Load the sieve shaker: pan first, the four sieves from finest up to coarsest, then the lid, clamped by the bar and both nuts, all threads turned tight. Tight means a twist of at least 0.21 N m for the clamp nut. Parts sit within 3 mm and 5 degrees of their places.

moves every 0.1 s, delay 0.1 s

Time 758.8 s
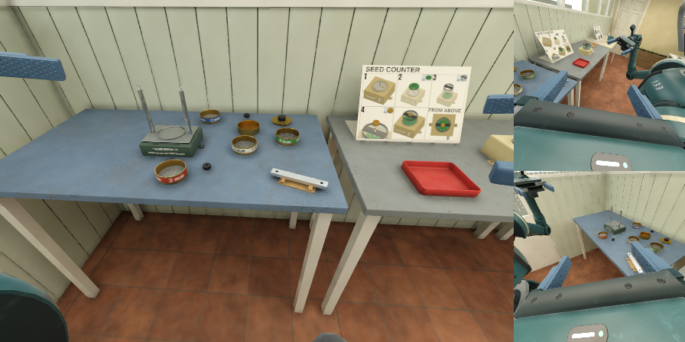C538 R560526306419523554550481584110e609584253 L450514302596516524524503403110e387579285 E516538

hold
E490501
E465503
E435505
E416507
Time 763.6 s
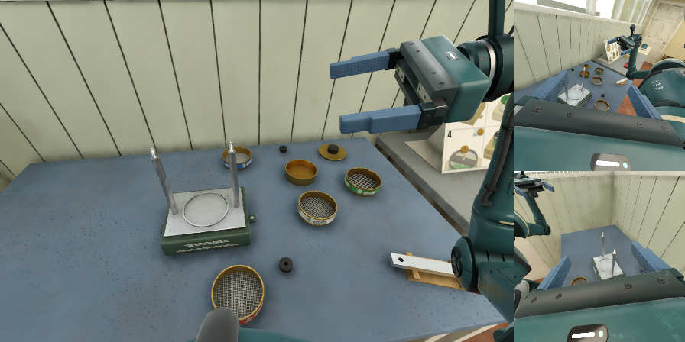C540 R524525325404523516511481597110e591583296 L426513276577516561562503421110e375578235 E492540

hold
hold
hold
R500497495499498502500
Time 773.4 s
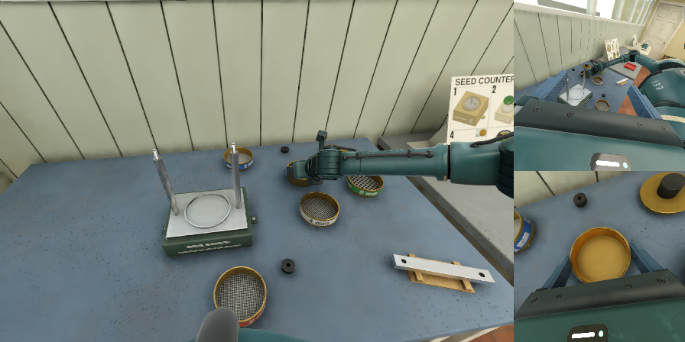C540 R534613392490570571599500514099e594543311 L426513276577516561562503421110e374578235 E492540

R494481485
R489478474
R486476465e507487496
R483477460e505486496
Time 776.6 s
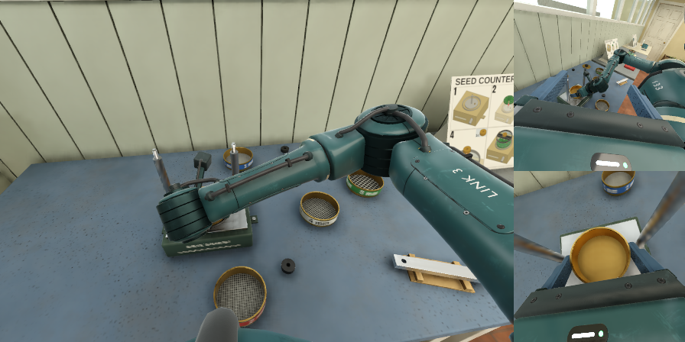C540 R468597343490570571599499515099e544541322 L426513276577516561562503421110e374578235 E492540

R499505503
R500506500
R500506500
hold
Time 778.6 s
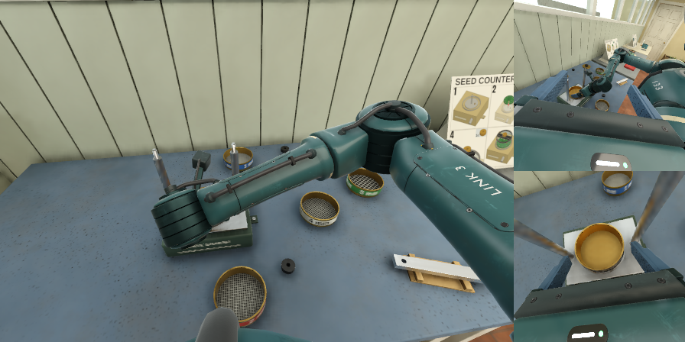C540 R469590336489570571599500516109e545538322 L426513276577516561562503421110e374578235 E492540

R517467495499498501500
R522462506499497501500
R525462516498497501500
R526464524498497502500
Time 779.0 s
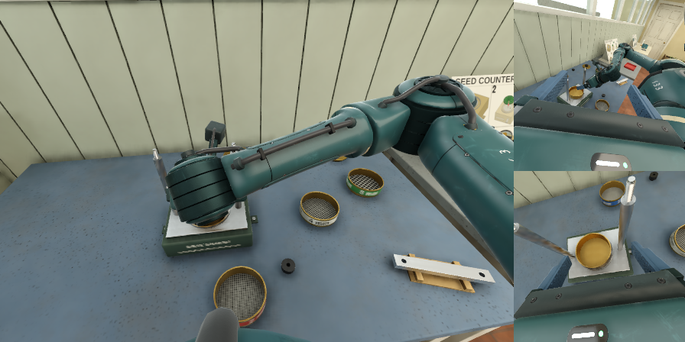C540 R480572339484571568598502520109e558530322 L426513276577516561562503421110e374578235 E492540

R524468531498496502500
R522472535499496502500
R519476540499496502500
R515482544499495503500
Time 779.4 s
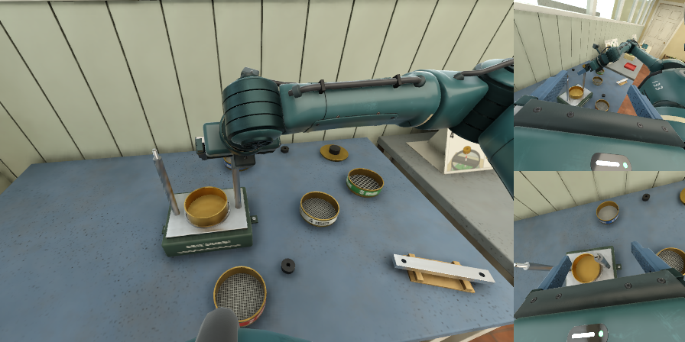C540 R488562352479572566597505525109e575526319 L426513276577516561562503421110e374578235 E492540

R509491548501495503500
R504500549502495502500
R499512548503496501500
R494522545503496501500e493515504
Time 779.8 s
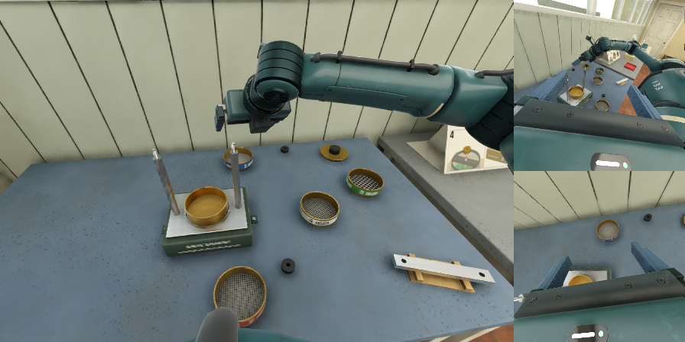C540 R491561374472570566594508532109e579529318 L426513276577516561562503421110e374578235 E492540

R491532539504496501500e489516505
R490538533505497500500
R490543528505498500500
R492545525505499500500
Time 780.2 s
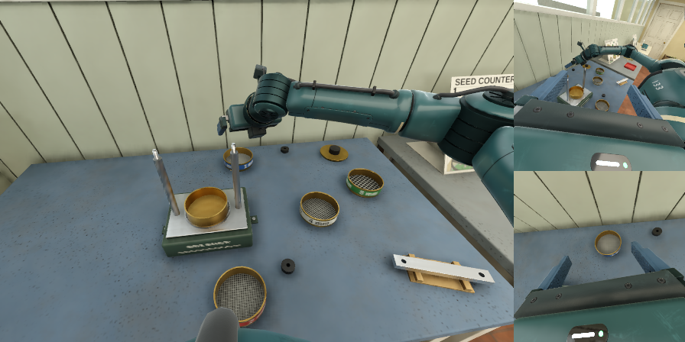C540 R487579390468565569593506537109e573538320 L426513276577516561562503421110e375578235 E492540

R494547522505499499500
R495547519506499499500
R498544516505499499500
R499537512504499499500
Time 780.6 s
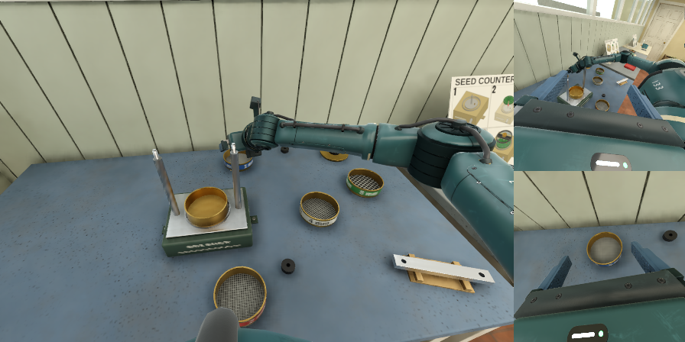C540 R486597398469561573592502538109e567549321 L426513276577516561562503421110e375578235 E492540

R499527508
R500518505502500500500
R500509502
hold
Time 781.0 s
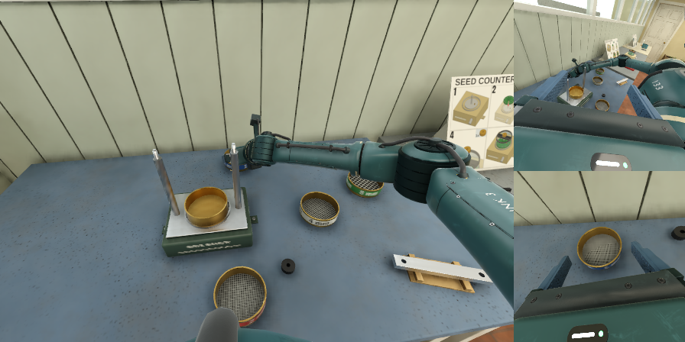C540 R486605401469559575592500539109e565554320 L426513276577516561562503421110e375578235 E492540

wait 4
R500501500
hold
hold
hold
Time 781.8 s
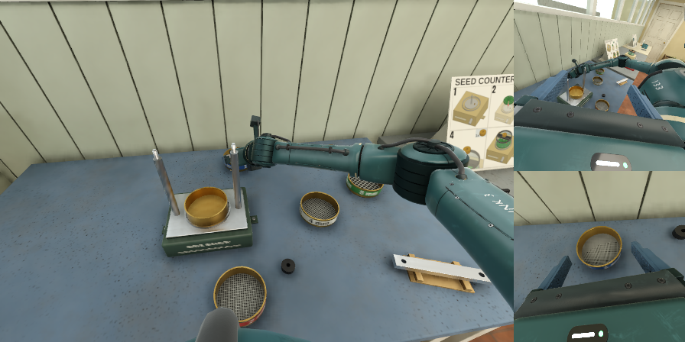C540 R486605401469559575592500539109e564554320 L426513276577516561562503421110e375578235 E492540

R498503503
R496506506
R494511510
R492514513
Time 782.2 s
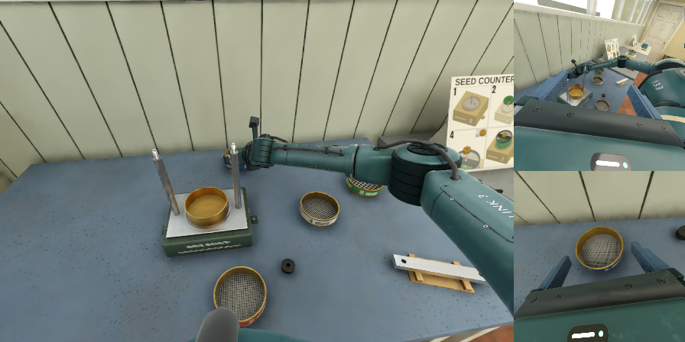C540 R484608403469559574592500539109e561556320 L426513276577516561562503421110e375578235 E492540

R493514514
R494512513
R496510510
R497507507
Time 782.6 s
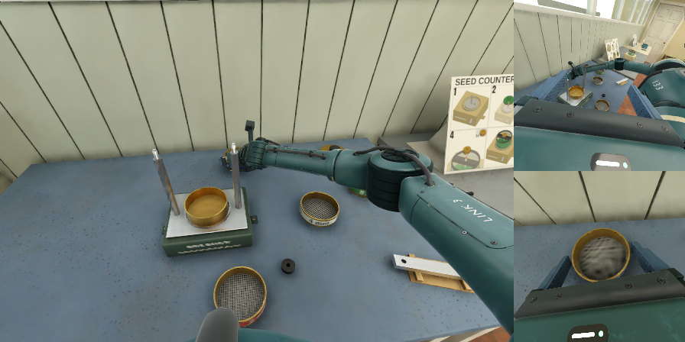C540 R482614409469559574592500539109e552559320 L426513276577516561562503421110e375578235 E492540

R499503504
R500501501
hold
hold
R500500500500500500475
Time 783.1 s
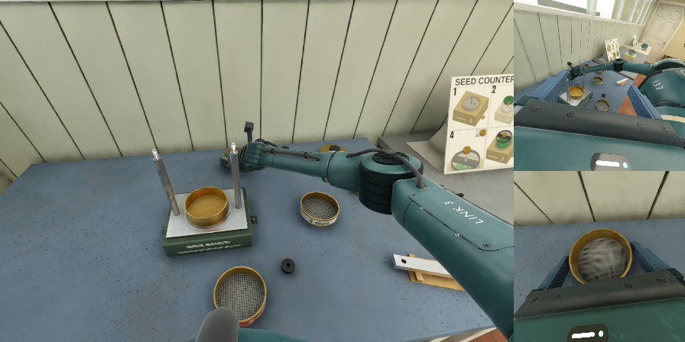C540 R481615410469559574592500539109e551559320 L426513276577516561562503421110e375578235 E492540

hold
hold
hold
hold
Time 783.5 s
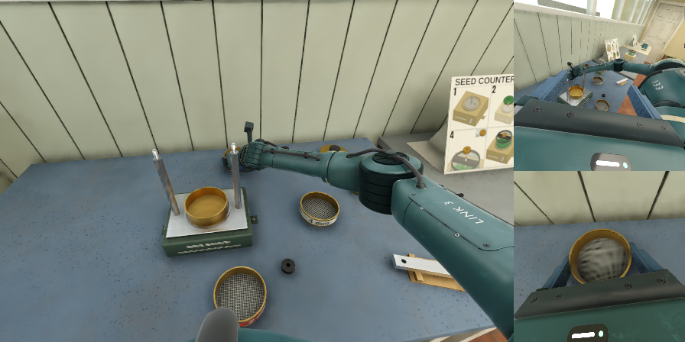C540 R481615410469559574592500539097e551559320 L426513276577516561562503421110e375578235 E492540

hold
R500497500
R500494500
R500492501
R500493500
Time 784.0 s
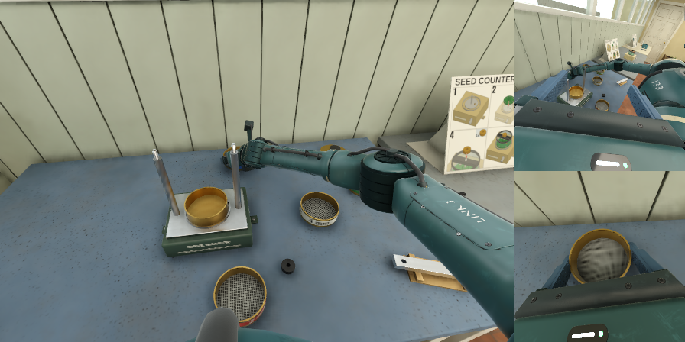C540 R481612410469559574592500539097e551558320 L426513276577516561562503421110e375578235 E492540

R500496500
hold
hold
hold
R500497500 L500498500
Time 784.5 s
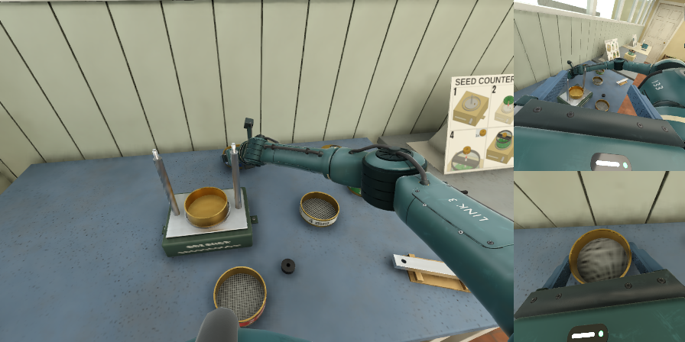C540 R481612410469559574592500539097e552557320 L426513276577516561562503421110e375578235 E492540

R500491500e500490500 L500491500e500491501
R500483500e500481500 L500483500e501483501
R500476500e501477500 L500477499e500477500
R500474499e502477501 L500475499e498475500
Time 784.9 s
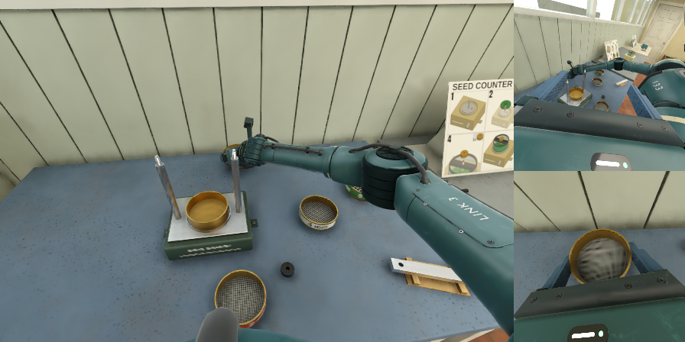C540 R481611410469559574592500539097e552557320 L426513276577516561562503421110e374577235 E492540

R500475500e502477501 L500475500e498475500
R500479500e500479500 L500479500e500479500
R500485500e498482499 L500485500e504486501
hold
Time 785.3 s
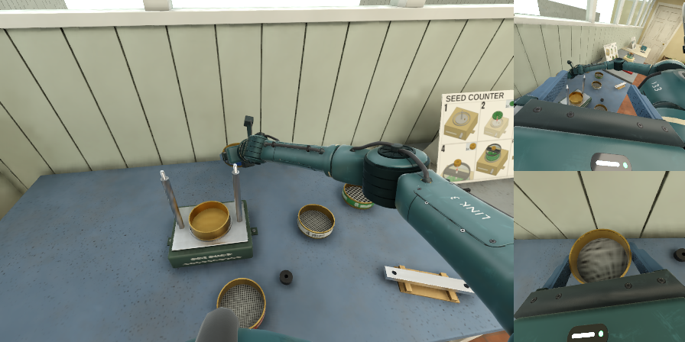C540 R481611410469559574592500539097e552557320 L426513276577516561562503421110e374577235 E492540

hold
hold
hold
hold
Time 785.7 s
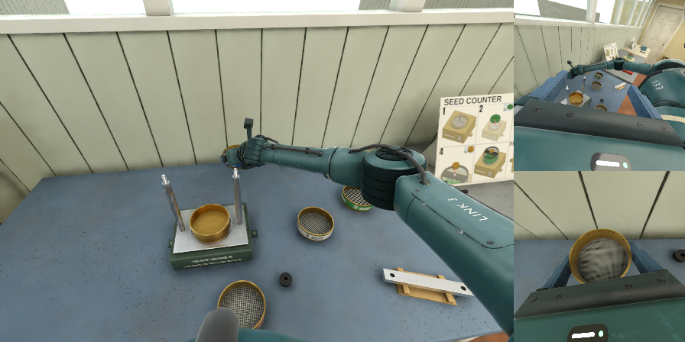C540 R481612410469559574592500539097e552557320 L426513276577516561562503421110e375578235 E492540

B499500500
B492495500
B479487500
B466480500
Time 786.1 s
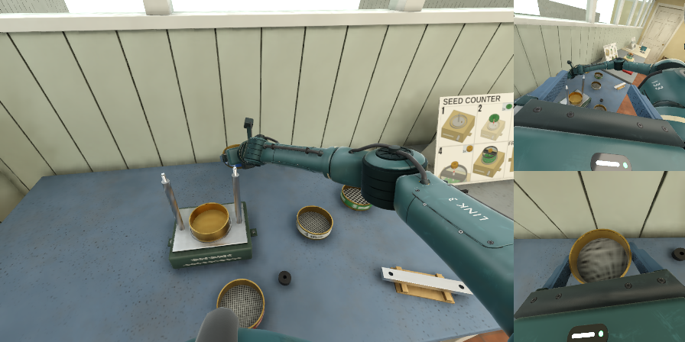C540 R482612409469559574592500539097e552557319 L426514276578516561562502421110e375578234 E492540

B460477499
B463479499
B472484500
B486492500
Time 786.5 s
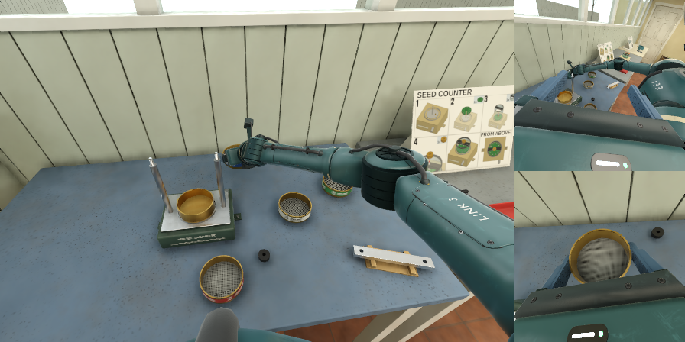C540 R481611410469559575592500539097e551557321 L426513276577516561562503421110e374578235 E492540

hold
hold
hold
hold
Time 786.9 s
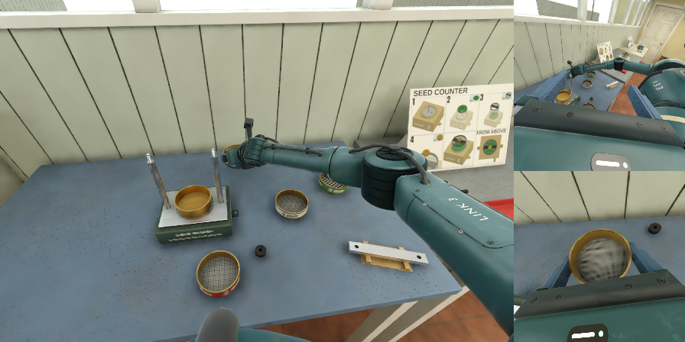C540 R481612410469559574592500539097e552557320 L426513276577516561562503421110e375578235 E492540

hold
hold
R498494497
R495485494500501500500
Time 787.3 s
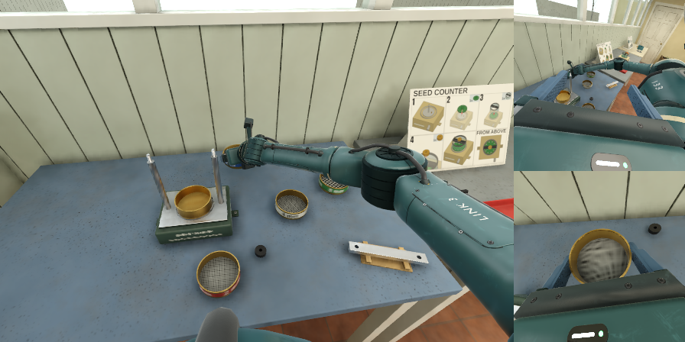C540 R481611409469559574592500539097e552557320 L426513276577516561562503421110e375578235 E492540

R492472492500502500500
R490462491
R488456489500502500500
R486451486500502500500
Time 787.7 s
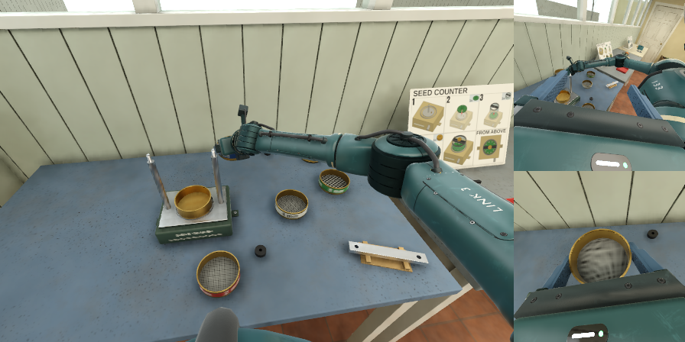C540 R477595405471559575593500536097e554549322 L426513276577516561562503421110e375578235 E492540

R485449484500503500500
R485451482500503500500
R484453479500503500500
R484455476500503500500
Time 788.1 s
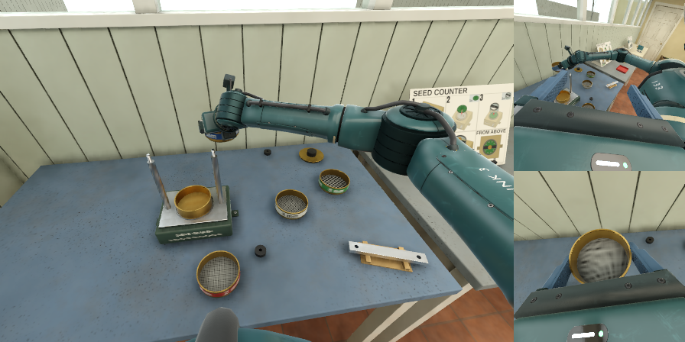C540 R469571396474559577595500532097e552538323 L426513276577516561562503421110e375578235 E492540

R483458471500503500500
R482463467500503500500e487474498
R481472461500504499500e484478497
R482484456500505499500e483487497
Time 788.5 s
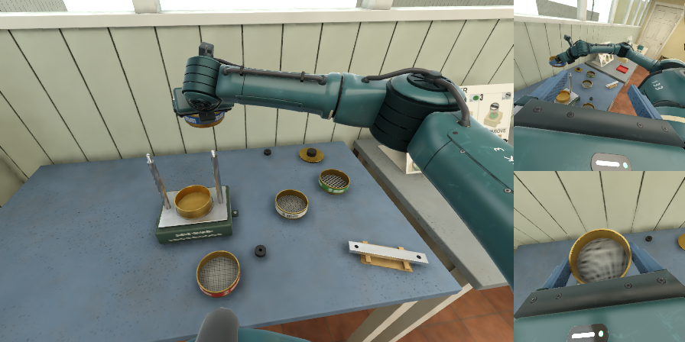C540 R462558383478559578596500527097e547528322 L426513276577516561562503421110e375578235 E492540

R483500454500504500500e483496498
R485515456499504500500e484502498
R488530460499504500500
R492539466500503500500
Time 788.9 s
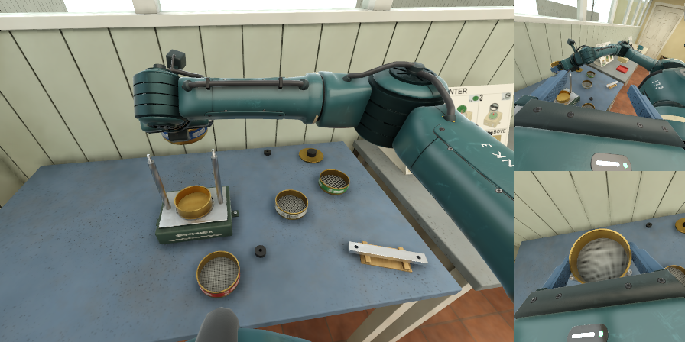C540 R456563363483560578598500521097e540529321 L426513276577516561562503421110e375578235 E492540

R494545472500502500500
R496549477500502500500
R498552482499502500500
R499552486499502500500
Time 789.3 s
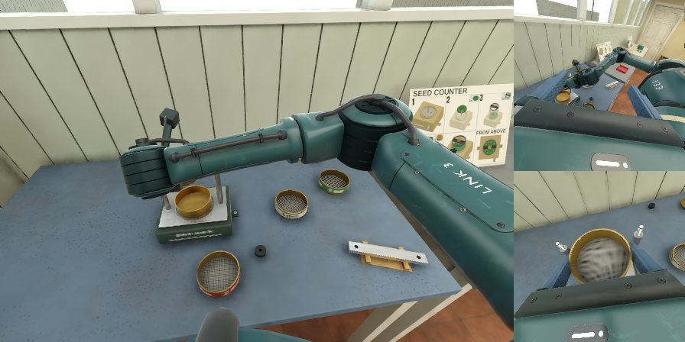C540 R454584353486560579598500518097e535540320 L426513276577516561562503421110e375578235 E492540

R500547491500502500500
R501541494
R501531496
R501520498
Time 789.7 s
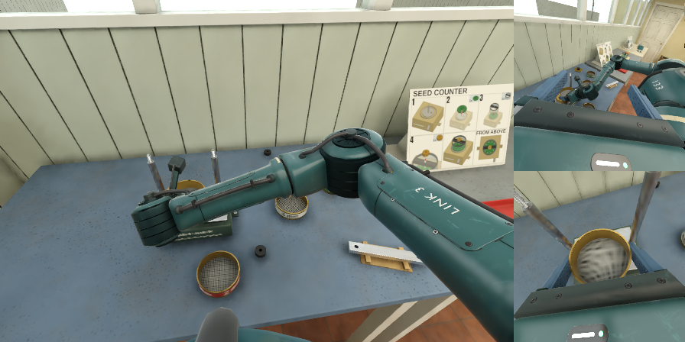C540 R454603350488560579599500516097e533550319 L426513276577516561562503421110e375578235 E492540

R501509500500501500500
hold
hold
hold
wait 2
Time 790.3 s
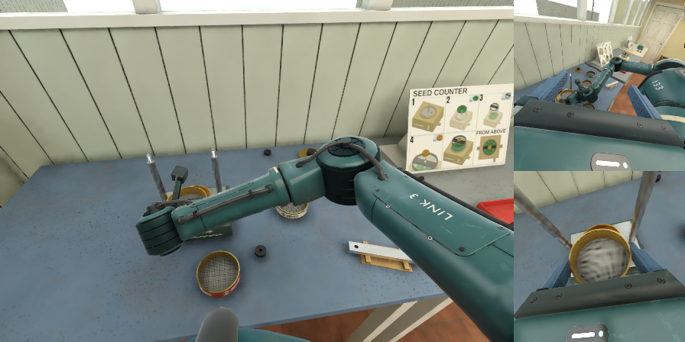C540 R454605350488560579599500515097e532552318 L426513276577516561562503421110e375578235 E492540

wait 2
R499500507
R498501515
R498502520
R498503521
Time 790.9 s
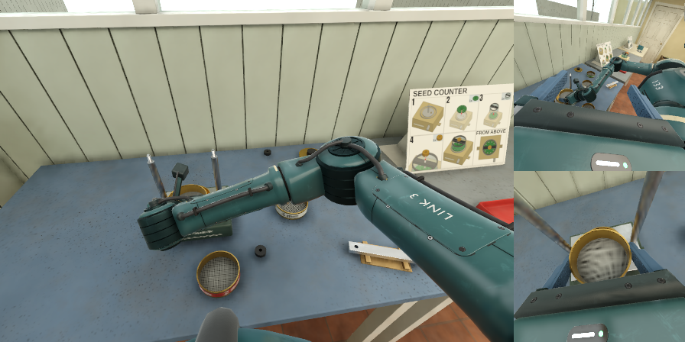C540 R454605354488560579599500515097e532552318 L426513276577516561562503421110e375578235 E492540

R498503522
R498503519
R499505512
R499506504
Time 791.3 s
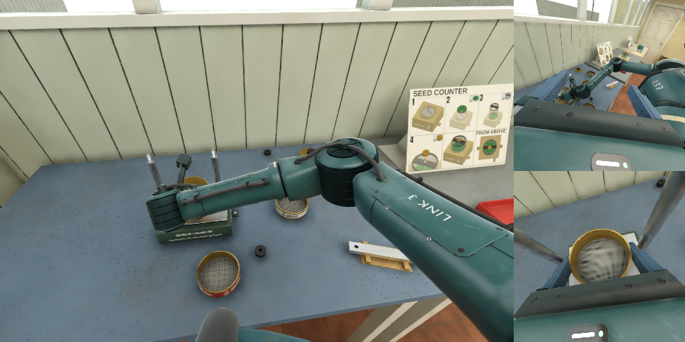C540 R453607363488560579599500515097e532553318 L426513276577516561562503421110e375578235 E492540

R499507500
R500506500
hold
R500501500
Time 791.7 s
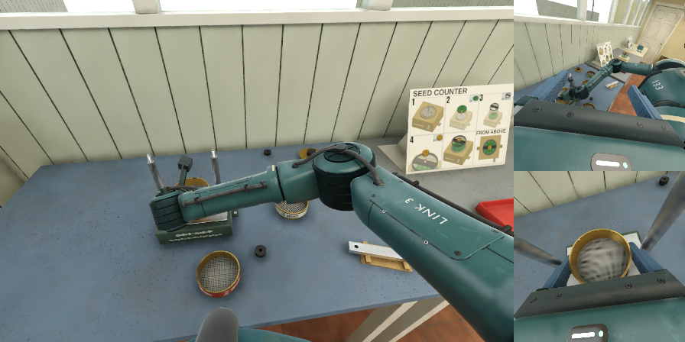C540 R453610363488560579599500515097e531554317 L426513276577516561562503421110e375578235 E492540

hold
hold
R500500500500500500510
R500500500500500500507
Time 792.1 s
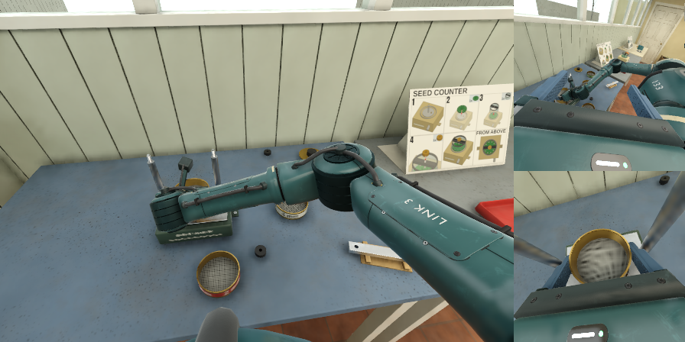C540 R453610363488560579599500515098e531554317 L426513276577516561562503421110e375578235 E492540

hold
hold
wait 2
R502495494e502494502
R503490487e504491503
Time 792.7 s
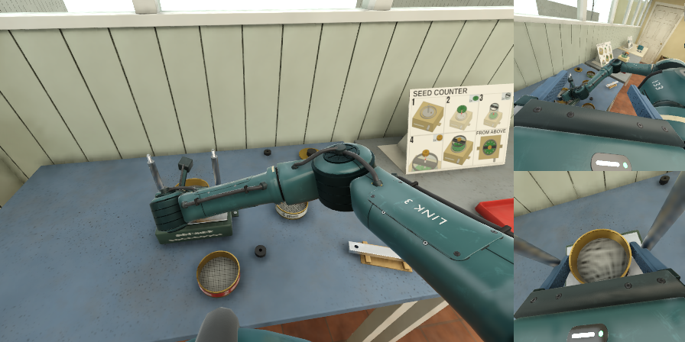C540 R453610363488560579599500515104e531553318 L426513276577516561562503421110e375578235 E492540

R503486481
R504485478500500500505
R506489477500499500500
R509496476500498500500
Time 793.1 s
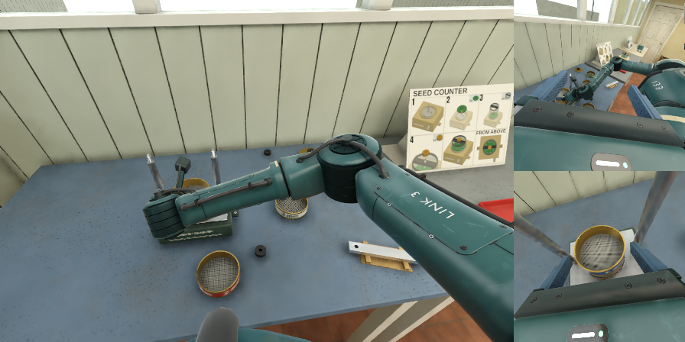C540 R454604354488560579599500516109e534550319 L426513276577516561562503421110e375578235 E492540

R514506470499496500500
R520515463499494500500
R524520459499494500500
R525521458498493500500
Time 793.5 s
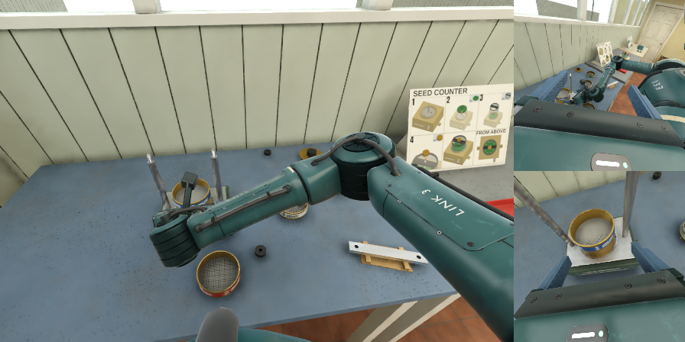C540 R461607340482560578597500523109e541553320 L426513276577516561562503421110e375578235 E492540

R525522457498493499500
R525522457498493499500
R523519461498493499500e510509499
R521516466498494499500e507507499
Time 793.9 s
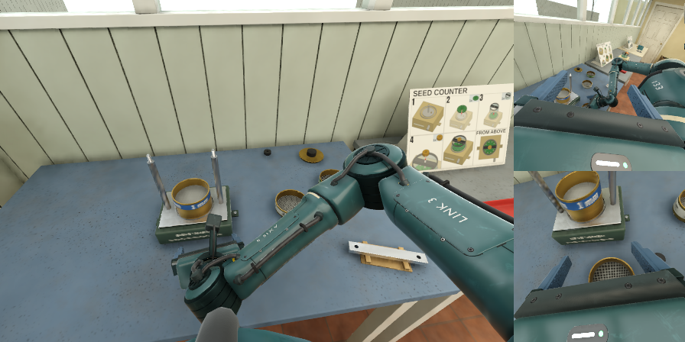C540 R472616321474562574594500533109e547558320 L426513276577516561562503421110e375578235 E492540

R515512475498495499500
R509507485498497499500
R504504493
hold
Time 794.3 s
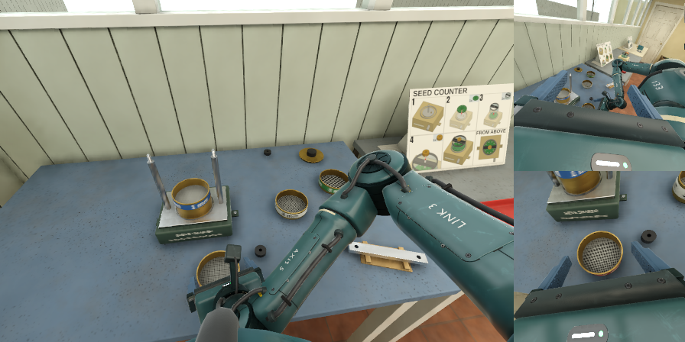C540 R478620312470564570592500539109e549560319 L426513276577516561562503421110e375578235 E492540

hold
hold
R498503501
R497508503
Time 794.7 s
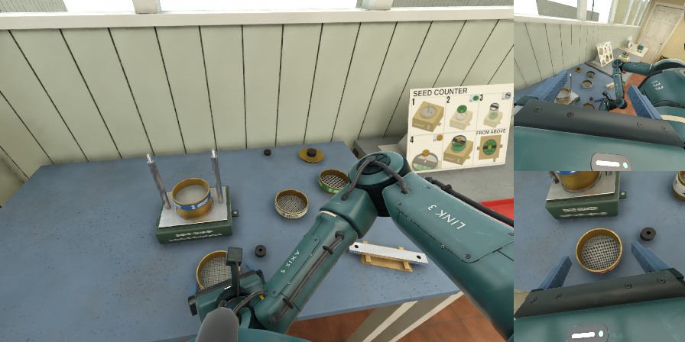C540 R478621312470564570592500539109e548560319 L426513276577516561562503421110e375578235 E492540

R495513506
R493515508
R494515510
R495514510
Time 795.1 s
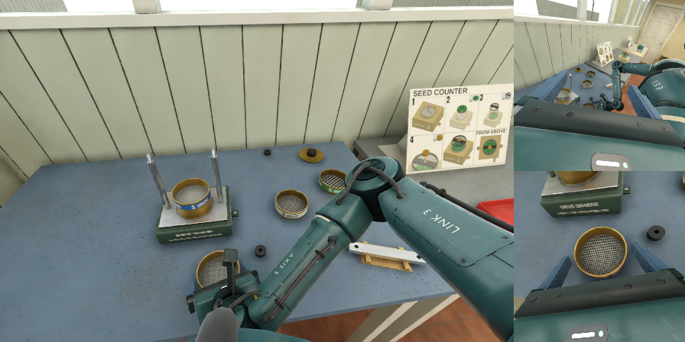C540 R475627315470564570592500539109e547562318 L426513276577516561562503421110e375578235 E492540

R496511509
R497507506
R499503503
hold
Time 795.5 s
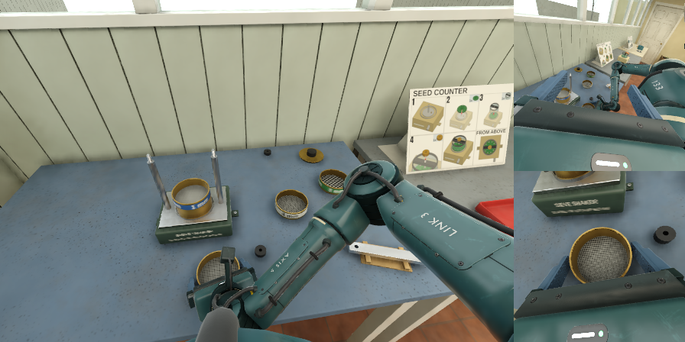C540 R474631318470564570592500539109e547563318 L426513276577516561562503421110e375578235 E492540

hold
R500499500500500500475
hold
R500500500
hold
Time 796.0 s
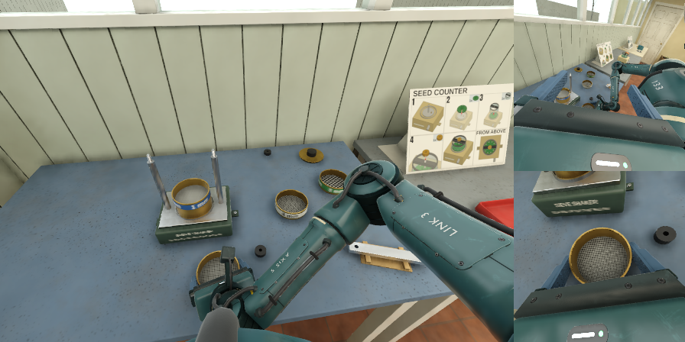C540 R474630318470564570592500539099e547563318 L426513276577516561562503421110e375578235 E492540

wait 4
R500501500
hold
hold
R500495500
R499487501
R497478505500501500500
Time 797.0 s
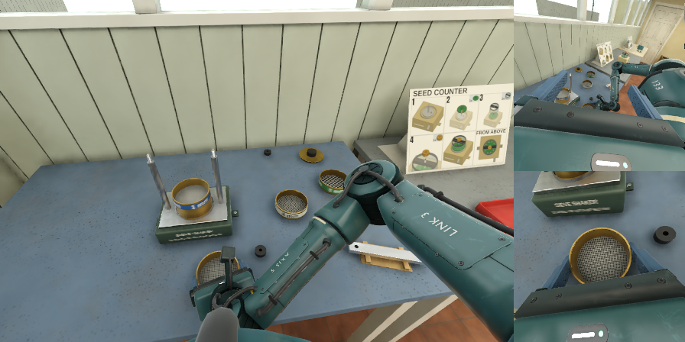C540 R474629318470565570592500539098e547562319 L426513276577516561562503421110e375578235 E492540

R495472509500503500500
R491463515501504500500
R487456520500505500500
R484453524500506500500
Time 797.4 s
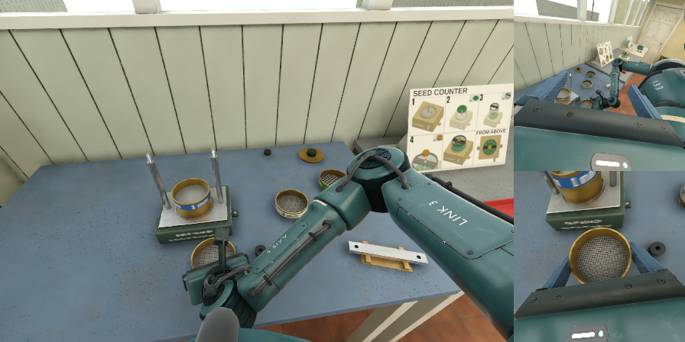C540 R470612324474565572594500534098e547553321 L426513276577516561562503421110e375578235 E492540

R482456526500507500500
R480464529500508500500
R478473533500508500500
R478487535501507500500
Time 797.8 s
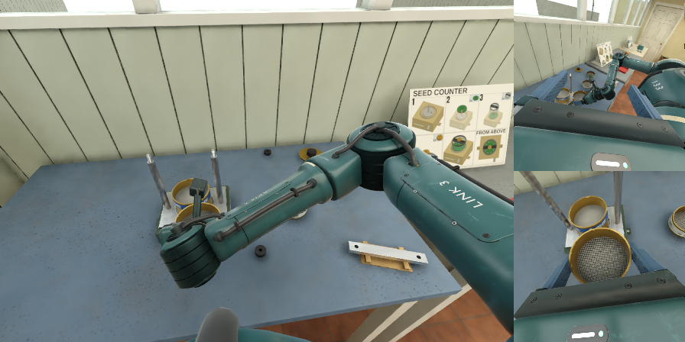C540 R463598335482565574597500524098e541545321 L426513276577516561562503421110e375578235 E492540

R479499534501507500500
R485505525500505501500
R490506515500502501500
R496504507
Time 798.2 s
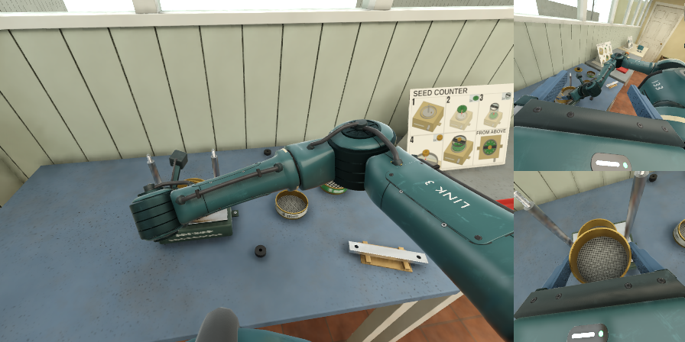C540 R455597348488565575599500515098e534546319 L426513276577516561562503421110e375578235 E492540

R499501502
hold
hold
R499501507
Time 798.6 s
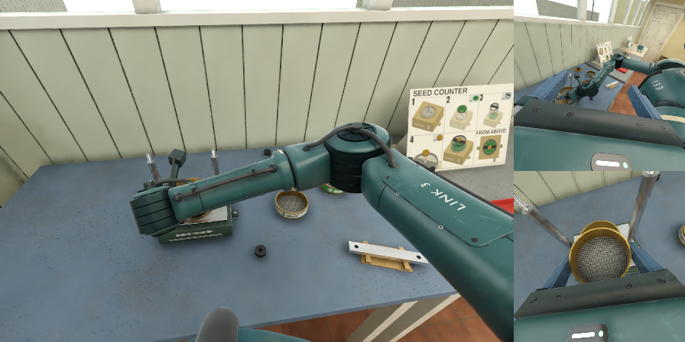C540 R454598349488565575599500515098e534547319 L426513276577516561562503421110e375578235 E492540

R498502514
R497503519
R497502522
R497502523500500500500
